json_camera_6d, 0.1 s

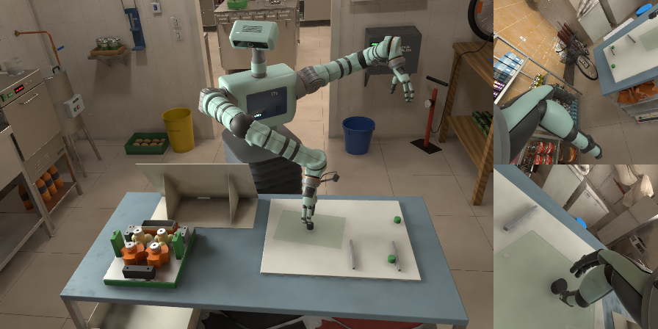R 228 190 1443, 8 84 53, -45 51 -73, 36, tips 13 15 104, 20 63 106, 6 64 105. L 621 -279 1624, 8 85 52, -36 -46 81, 81, tips 13 10 103, 18 -89 104, 3 -89 105. Base. Camera 1003, -9 -85 -53
{"right": {"position": [0.228, 0.190, 1.443], "rotation": [0.887, 0.180, -0.424, -0.453, 0.506, -0.734], "gripper": 0.036, "thumb": [0.013, 0.015, 0.104], "index": [0.020, 0.063, 0.106], "middle": [0.006, 0.064, 0.105]}, "left": {"position": [0.621, -0.279, 1.624], "rotation": [-0.928, 0.258, -0.269, -0.363, -0.463, 0.809], "gripper": 0.081, "thumb": [0.013, 0.010, 0.103], "index": [0.018, -0.089, 0.104], "middle": [0.003, -0.089, 0.105]}, "base": [0.000, 0.000, 0.000]}

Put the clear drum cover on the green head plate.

{"right": {"position": [0.230, 0.208, 1.455], "rotation": [0.888, 0.181, -0.423, -0.452, 0.505, -0.735], "gripper": 0.036, "thumb": [0.013, 0.015, 0.104], "index": [0.020, 0.063, 0.105], "middle": [0.005, 0.064, 0.105]}, "left": {"position": [0.621, -0.279, 1.623], "rotation": [-0.928, 0.258, -0.269, -0.363, -0.464, 0.808], "gripper": 0.081, "thumb": [0.013, 0.010, 0.103], "index": [0.018, -0.089, 0.104], "middle": [0.003, -0.089, 0.105]}, "base": [0.000, 0.000, -0.001]}
